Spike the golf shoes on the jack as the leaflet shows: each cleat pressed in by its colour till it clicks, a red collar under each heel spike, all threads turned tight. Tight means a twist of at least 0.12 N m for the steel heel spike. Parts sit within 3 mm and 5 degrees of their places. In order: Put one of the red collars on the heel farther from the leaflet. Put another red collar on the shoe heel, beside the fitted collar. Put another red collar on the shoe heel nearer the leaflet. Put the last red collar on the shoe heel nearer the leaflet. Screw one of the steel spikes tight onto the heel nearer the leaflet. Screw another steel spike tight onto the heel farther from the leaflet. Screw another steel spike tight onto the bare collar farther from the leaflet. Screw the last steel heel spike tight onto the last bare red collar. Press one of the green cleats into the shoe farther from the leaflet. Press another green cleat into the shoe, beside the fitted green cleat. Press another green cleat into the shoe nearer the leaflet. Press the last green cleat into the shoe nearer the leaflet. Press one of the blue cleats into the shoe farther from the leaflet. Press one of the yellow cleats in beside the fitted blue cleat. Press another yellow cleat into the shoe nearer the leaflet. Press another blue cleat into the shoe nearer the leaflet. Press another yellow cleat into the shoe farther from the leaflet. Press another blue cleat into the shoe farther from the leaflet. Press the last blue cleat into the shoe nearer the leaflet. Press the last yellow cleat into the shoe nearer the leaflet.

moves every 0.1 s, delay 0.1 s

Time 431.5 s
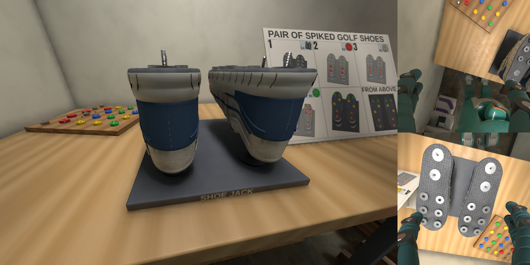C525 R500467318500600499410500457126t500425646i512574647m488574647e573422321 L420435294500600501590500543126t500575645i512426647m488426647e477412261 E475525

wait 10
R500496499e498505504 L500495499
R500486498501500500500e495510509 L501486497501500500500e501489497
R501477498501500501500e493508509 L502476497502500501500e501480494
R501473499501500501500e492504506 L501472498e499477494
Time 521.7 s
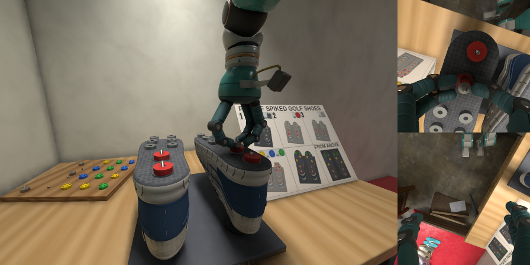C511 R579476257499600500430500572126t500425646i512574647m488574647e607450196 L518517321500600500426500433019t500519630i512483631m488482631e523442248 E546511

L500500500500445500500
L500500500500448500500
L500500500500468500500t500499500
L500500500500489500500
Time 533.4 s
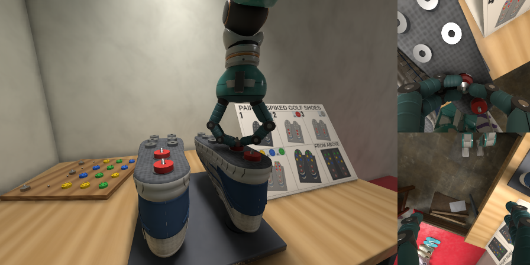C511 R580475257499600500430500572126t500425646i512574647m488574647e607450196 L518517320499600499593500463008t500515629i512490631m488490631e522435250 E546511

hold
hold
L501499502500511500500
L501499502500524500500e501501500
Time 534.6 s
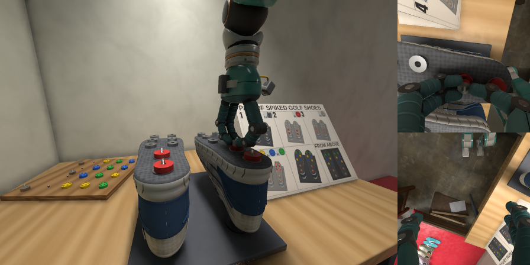C511 R579475257499600500430500572126t500425646i512574647m488574647e607450196 L518517321500600500532500405008t500516629i512490631m488491631e522435249 E546511

Lt500487493i500513490m500513492
L502499501500498500500t500496498i500505497m500505498
L502499501500493500500t500501500i500499500m500499500
L502499501500485500500t500502500i500498500m500498500
L502499501500469499500t500503500i500496500m500496500
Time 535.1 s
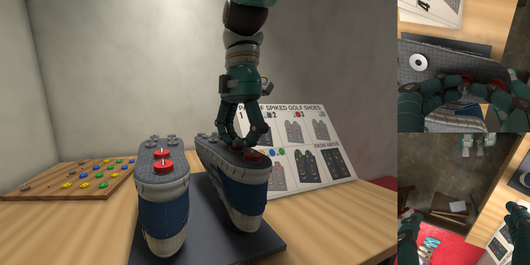C511 R579475257499600500430500572126t500425646i512574647m488574647e607450196 L518517321499600500539500408010t500517630i512490632m488490631e522436250 E546511

L501500501501453500500t500504500i500495500m500496500
L500499501501445500500t500504499i500490499m500493499
L500499500501444500500t500501500i500489499m500493499
L500500500500444500500t500498500i500493499m500495499e501503500
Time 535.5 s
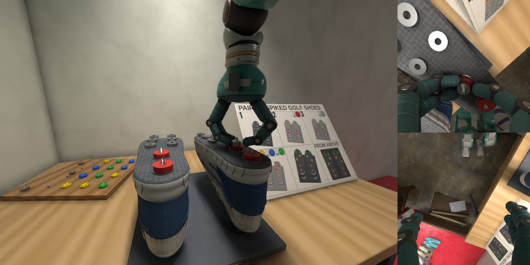C511 R580475257499600500430500572126t500425646i512574647m488574647e607450196 L518517321500600500589500454020t500521629i512485631m488484631e523439248 E546511

L500501500500445500500i500499500m500499500e500499501
L500500500500445500500m500501500e500500501
L500500500500445500500e500499498
L500499500501445500500i500501500e499498500
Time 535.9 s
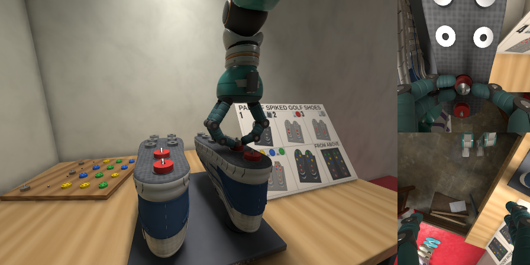C511 R579475257499600500430500572126t500425646i512574647m488574647e607450196 L518517321500600500594500535020t500519629i512481631m488482630e523441248 E546511

L500501500500445500500i500501500e500500501
L500499500500445500500e500500500
L500500500500445501500e500500501
L500501500500445501500e500500501
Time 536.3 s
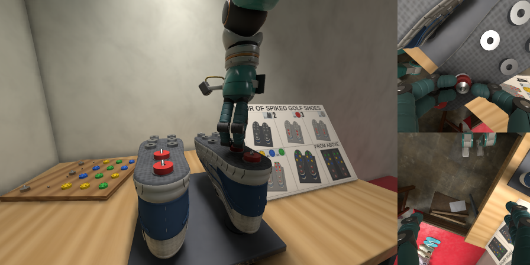C511 R580475257499600500430500572126t500425646i512574647m488574647e607450196 L518517321500600500527500596020t500519630i512482630m488482630e523441248 E546511

L500500500501445500500
L500500500501445500500
L500500500500445500500
L500500500500445500500
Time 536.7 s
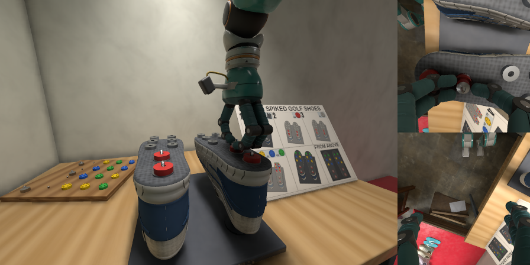C511 R579476257499600500430500572126t500425646i512574647m488574647e607450196 L518518321500600500447500585019t500519630i512482630m488482630e523442248 E546511

L500500500500445500500
L500500500500445500500
L500500500500445500500
L500500500500445500500
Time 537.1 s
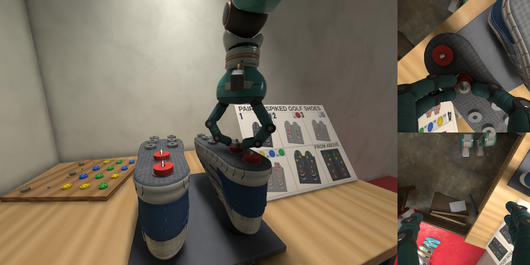C511 R579476257499600500430500572126t500425646i512574647m488574647e607450196 L518518321500600500404500528019t500519630i512482630m488482630e524442248 E546511

L500500500500445500500
L500500500501445500500
L500500500501445500500
L500499499500445500500
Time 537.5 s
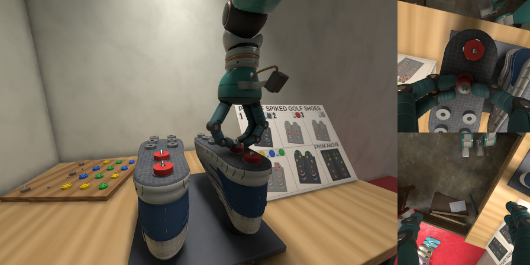C511 R579476257499600500430500572126t500425646i512574647m488574647e607450196 L518518321500600500415500448020t500519630i512482630m488482630e523442248 E546511

L500500500500445500500
L500500500500445500500
L500500500500449500500
L500500500500468500500
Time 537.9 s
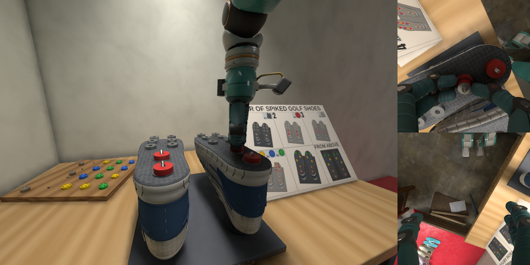C511 R579476257499600500430500572126t500425646i512574647m488574647e607450196 L518518321500600500480500402020t500519630i512482630m488482630e523442248 E546511

L500500500500488500500
hold
hold
L500500500500501500500t500496500i500504500m500504500
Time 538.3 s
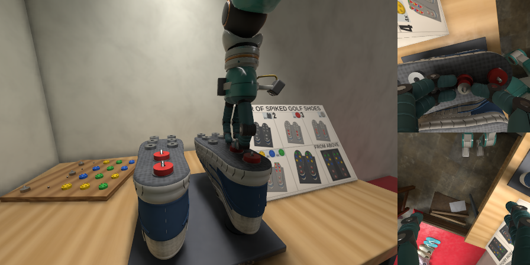C511 R579476257499600500430500572126t500425646i512574647m488574647e607450196 L518518321500600500500500400020t500519630i512482630m488482630e523442248 E546511

Lt500495500i500505500m500505500e499496500
L500500500500501500500t500501500i500505500
L500500501500502500500t500502499i500505500m500505500
L500500501500504500500i500505500m500505500
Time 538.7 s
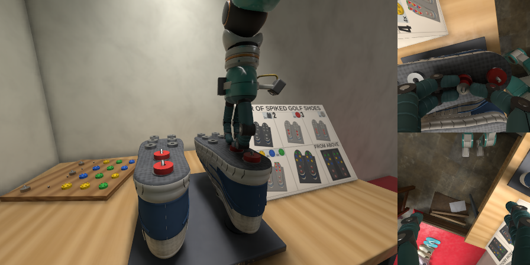C511 R579476257499600500430500572126t500425646i512574647m488574647e607450196 L518517321500600500498500400014t500518630i512487631m488486630e523441248 E546511

L500500500500507500500i500505500m500505500
L500500500500515500500i500505500m500500501
L500500500500525500500t500492497i500504497m500504497e498493502
L500500499500539500500t500486493i500509493m500509494
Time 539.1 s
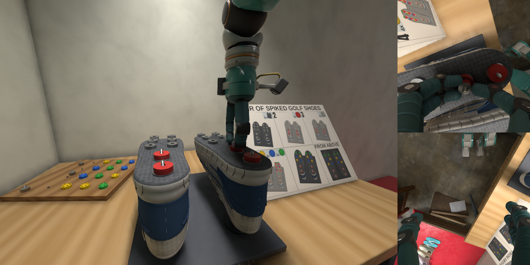C511 R579475257499600500430500572126t500425646i512574647m488574647e607450196 L518517321500600500480500402012t500519629i512491632m488490631e523441248 E546511

L500500499500551500500t500484491i500511491m500511492
L500500500500556500500t500488494i500511493m500510494e497490503
L500500500500553500500t500486493i500513492m500512493
L500500500500533500500t500485491i500514490m500513492
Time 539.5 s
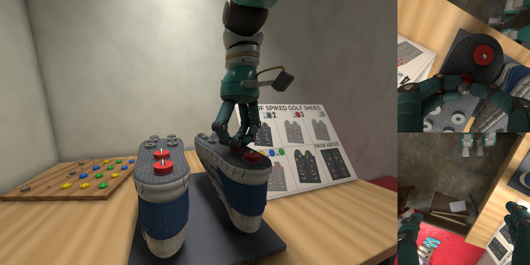C511 R579475257499600500430500572126t500425646i512574647m488574647e607450196 L518517321500600500414500450010t500516628i512490631m488489630e521436249 E546511

Lt500484490i500515489m500514491
L500500501499502500500t500486491i500514490m500513492
Lt500489494i500511492m500510494
hold
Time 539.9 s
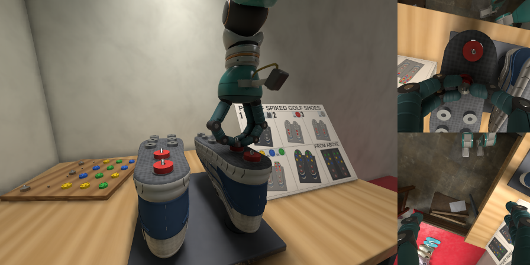C511 R579475257499600500430500572126t500425646i512574647m488574647e607450196 L518517321500600500409500459010t500516629i512490631m488489631e521435250 E546511

L500500501500501500500t500487492i500513491m500512493
L500500501500511500500t500485491i500515490m500513492e501502498
L500500501500523500500t500484490i500515489m500514491
L500500501500532500500e501502499
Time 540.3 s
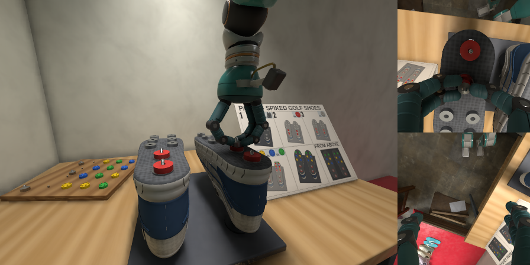C511 R580475257499600500430500572126t500425646i512574647m488574647e607450196 L518517321500600500405500470010t500516629i512490631m488489631e522435250 E546511

L500500501500538500500
L500500501500540500500e501502500
L500500501500541500500
L500500501500541500500
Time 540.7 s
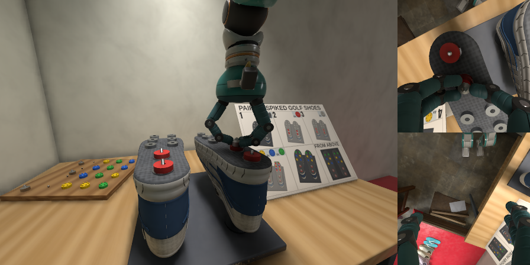C511 R579475257499600500430500572126t500425646i512574647m488574647e607450196 L518517321500600500406500533009t500516628i512490631m488489631e522436250 E546511

L500500501500538500500e500500501
L500500502500524500500
hold
hold
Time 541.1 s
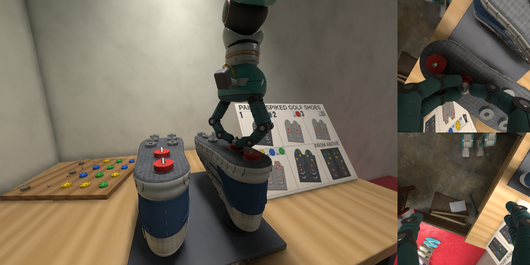C511 R580475257499600500430500572126t500425646i512574647m488574647e607450197 L518517321500600500424501565009t500516628i512490631m488489631e522435250 E546511

hold
L500500502500512500500
L500500502500525500500e501501500
L500500502500533500500
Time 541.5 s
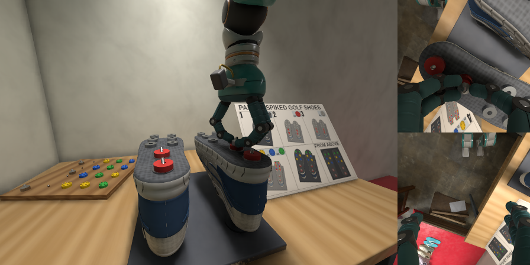C511 R580475257499600500430500572126t500425646i512574647m488574647e607450197 L518517321501600499432501574009t500516628i512489631m488489631e521435250 E546511

L500500502501538500500e500500499
L500500502501540500500
L500500502500541500500e501502499
L501500502500541500500
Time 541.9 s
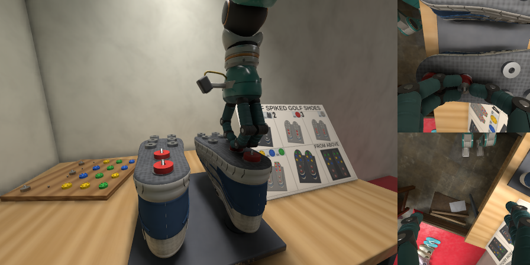C511 R580475257499600500430500572126t500425646i512574647m488574647e607450196 L518517321500600500490501600009t500516628i512489631m488489631e522435250 E546511

L501500502500538500500e502503499
L500500501501524500500t500485491i500517488
L500500501501509500500
hold
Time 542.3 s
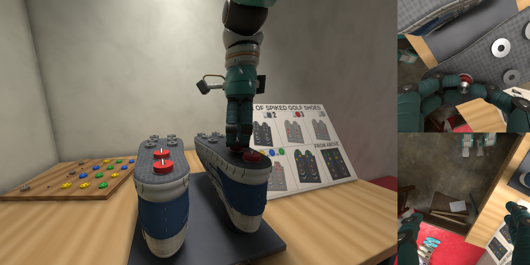C511 R580475257499600500430500572126t500425646i512574647m488574647e607450196 L518517321500600500526500597009t500515628i512488632m488490631e522436249 E546511

L500500502500501500500
hold
L500500501500502500500
L500500501500512500500
